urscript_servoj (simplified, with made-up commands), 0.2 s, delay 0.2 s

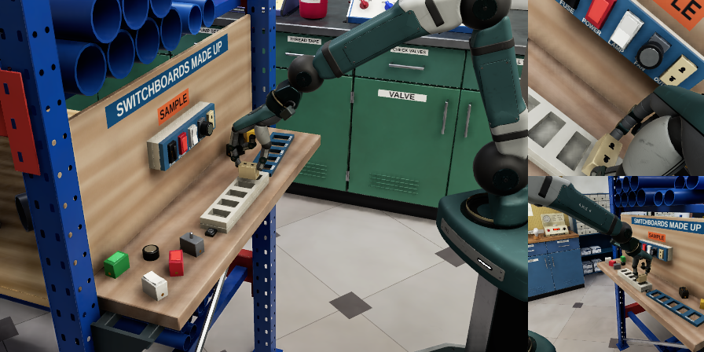R joints 32 8 113 20 11, 519 -258 924, 8 9 -99, 76 -65 0, 21, tips 15 22 124, 16 71 125, 7 45 62. Torso joints 470. Base. Camera 910 936 1551, -30 -83 -47, -94 34 -1
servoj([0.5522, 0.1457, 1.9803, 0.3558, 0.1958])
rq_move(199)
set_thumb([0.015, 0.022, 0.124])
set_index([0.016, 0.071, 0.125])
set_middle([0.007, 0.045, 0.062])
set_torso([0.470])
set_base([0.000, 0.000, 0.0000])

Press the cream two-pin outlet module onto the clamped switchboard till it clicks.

servoj([0.5720, 0.1394, 1.9837, 0.3640, 0.1869])
rq_move(239)
set_thumb([0.017, 0.042, 0.119])
set_index([0.017, 0.051, 0.119])
